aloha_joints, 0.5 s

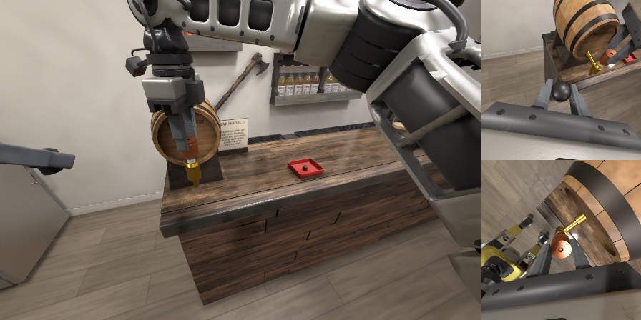R joints 121 9 -97 72 -60 98 -2, 449 -6 203, 0 0 -100, 90 -43 0, 36. L joints 97 71 -58 136 -90 76 39, 391 181 226, 66 -37 -66, -50 -87 -1, 32. Torso joints 427. Base. Head -17 33. Camera 126 -26 351, 80 -24 -54, -29 -96 0
[1.696, 1.246, -1.006, 2.369, -1.570, 1.331, 0.678, 0.29, 2.117, 0.162, -1.696, 1.260, -1.049, 1.710, -0.032, 0.33, 0.427, 0.000, 0.000, 0.000, -0.291, 0.575]

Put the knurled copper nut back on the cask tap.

[1.695, 1.247, -1.006, 2.370, -1.570, 1.330, 0.678, 0.21, 2.101, 0.173, -1.704, 1.293, -1.061, 1.684, -0.018, 0.00, 0.427, 0.000, 0.000, 0.000, -0.290, 0.574]
